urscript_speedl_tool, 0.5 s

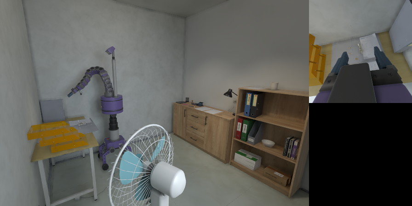R -1203 366 2101, -68 62 -39, -49 0 87, 81. Base. Camera 671, 0 22 98, 100 0 0

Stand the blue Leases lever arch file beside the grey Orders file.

speedl(in_tool([-0.001, -0.005, -0.002, 0.00, 0.00, 0.00]), a=5)
rq_move(36)
set_base([-0.159, 0.140, -0.416])
